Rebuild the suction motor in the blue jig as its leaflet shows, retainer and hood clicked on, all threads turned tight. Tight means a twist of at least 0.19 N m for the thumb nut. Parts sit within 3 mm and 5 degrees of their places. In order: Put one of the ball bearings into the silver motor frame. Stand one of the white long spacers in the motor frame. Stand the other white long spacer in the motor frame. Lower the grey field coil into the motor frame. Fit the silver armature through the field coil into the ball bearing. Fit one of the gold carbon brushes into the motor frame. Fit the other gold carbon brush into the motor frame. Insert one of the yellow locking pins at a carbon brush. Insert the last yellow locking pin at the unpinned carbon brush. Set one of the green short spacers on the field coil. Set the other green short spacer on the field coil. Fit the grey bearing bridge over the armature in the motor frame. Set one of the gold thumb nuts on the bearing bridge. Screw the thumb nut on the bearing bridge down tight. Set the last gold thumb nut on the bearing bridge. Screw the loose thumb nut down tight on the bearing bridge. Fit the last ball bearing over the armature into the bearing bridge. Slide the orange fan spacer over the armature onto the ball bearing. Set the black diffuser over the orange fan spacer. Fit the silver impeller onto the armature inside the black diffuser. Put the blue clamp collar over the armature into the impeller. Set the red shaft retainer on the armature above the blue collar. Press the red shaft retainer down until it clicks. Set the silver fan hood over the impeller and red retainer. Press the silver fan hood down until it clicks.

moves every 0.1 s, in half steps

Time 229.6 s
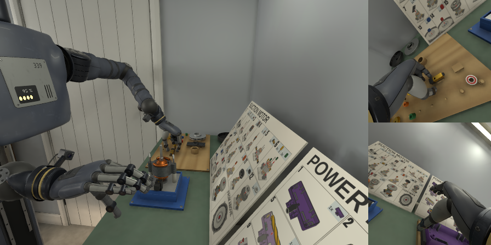C516 R472563331577564502564424489096t515488623i521606624m504606625r487607622l472604602e345569306 L485589448499600500401499512017t515476625i515431626m507456574r490460566l479461559e418502508

Lt500495500i500506500
Lt500494500
Lt500494500i500507500
L500498500500502500500t500495500i501507500
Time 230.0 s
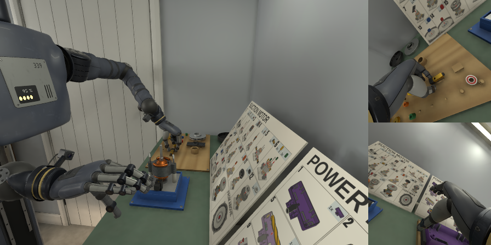C516 R472563331577564502564424489096t515488623i521606624m504606625r487607622l472604602e345569306 L485589448499600500401499512007t515470625i515438626m507456575r490460566l479461559e418502508

Lt500495500i501507500
L500500500t500495500
Lt501495498i501507497m500500499
L500500500500502500500t501487495i502514494m500500497r500500498l500499498
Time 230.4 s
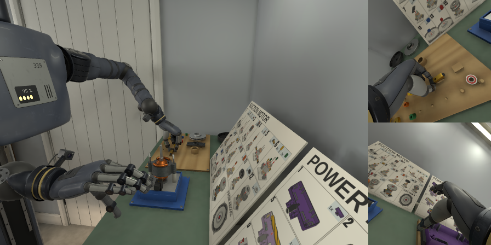C516 R472563331577564502564424489096t515488623i521606624m504606625r487607622l472604602e345569306 L485589448499600500401499513004t515468625i516441626m507456574r490460566l479461559e418502508

Lt502480492i503521491r500500497l500500497
L500498500t502478492m500500497
L501486496500498500500i504520492m500500497r500500497l501500497
L500474487500496500500m500500497r500500497
